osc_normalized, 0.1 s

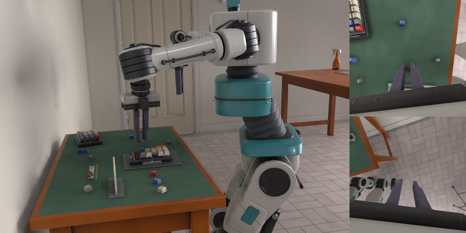R 327 -411 912, 0 0 -100, -9 -100 0, 33. L 402 80 823, 8 -13 -99, -86 -51 0, 16. Base. Camera 71 1297 1181, 16 -96 -22, -99 -16 -4

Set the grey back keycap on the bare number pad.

[0.000, 0.000, 0.000, 0.000, 0.000, 0.000, 0.48, -0.001, 0.094, 0.033, -0.003, -0.004, 0.281, 0.78, 0.000, 0.000, 0.000]
